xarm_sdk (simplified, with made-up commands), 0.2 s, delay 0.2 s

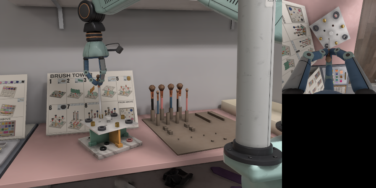R 460 455 254, 1 -4 -100, -83 56 -3, 3, tips 0 -10 146, 8 5 146, -9 5 146. Base. Camera -365 461 369, 96 -20 -20, -21 -98 -2
arm.set_servo_cartesian([460.1, 455.1, 253.8, -178.3, -1.5, -124.0])
arm.set_gripper_position(20)
arm.move_thumb(0.0, -9.8, 146.0)
arm.move_index(8.0, 4.6, 146.1)
arm.move_middle(-8.6, 4.8, 146.2)
base.move(0.0, 0.0, 0.0)

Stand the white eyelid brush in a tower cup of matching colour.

arm.set_servo_cartesian([468.2, 475.6, 254.3, -177.6, -1.8, -124.1])
arm.set_gripper_position(0)
arm.move_thumb(0.0, 0.1, 140.6)
arm.move_index(-5.3, -3.3, 137.5)
arm.move_middle(4.4, -2.3, 137.9)
base.move(0.0, -0.1, 0.0)
